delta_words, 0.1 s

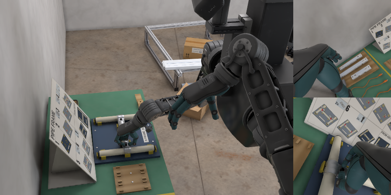R -67 1053 1115, 1 100 1, -100 1 4, 5, tips 17 32 106, 18 59 108, 7 44 67, -10 41 60. L 137 552 695, 0 100 0, 99 0 17, 96, tips 15 12 123, 21 -106 124, 4 -106 125, -13 -107 122. Base. Camera 1848, 1 58 82, 100 -2 0

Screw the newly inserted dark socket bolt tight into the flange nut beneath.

R left 1 up 1 near 2 ccw 32 close 1t500502500i499502500m500500505r500499504 L left 1 tipaway 0 B500500500
